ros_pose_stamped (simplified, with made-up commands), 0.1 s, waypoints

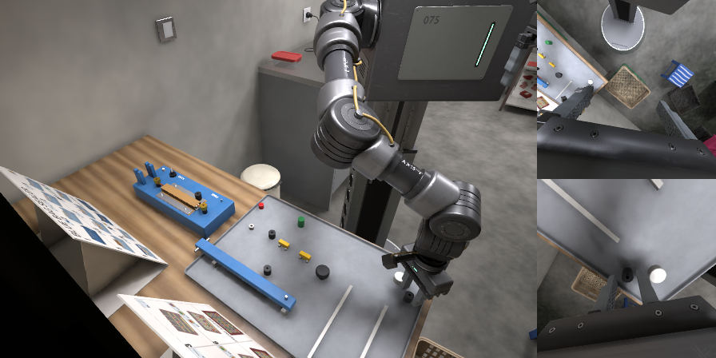R 520 -91 40, 0 0 -100, -94 -33 0, 34. L 296 113 466, 0 0 -100, 0 100 0, 110. Camera 922 -393 714, -77 -5 -64, -5 100 -2
right_pose: {position: {x: 0.5200, y: -0.0910, z: 0.0396}, orientation: {x: -0.815, y: 0.580, z: -0.001, w: 0.001}}
right_gripper: {position: 0.0344}
left_pose: {position: {x: 0.2959, y: 0.1127, z: 0.4661}, orientation: {x: 0.000, y: -1.000, z: 0.001, w: 0.000}}
left_gripper: {position: 0.1100}

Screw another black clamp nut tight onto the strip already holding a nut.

right_pose: {position: {x: 0.5200, y: -0.0905, z: 0.0294}, orientation: {x: -0.814, y: 0.581, z: 0.000, w: -0.001}}
left_pose: {position: {x: 0.2957, y: 0.1128, z: 0.4660}, orientation: {x: 0.007, y: -1.000, z: 0.000, w: 0.000}}
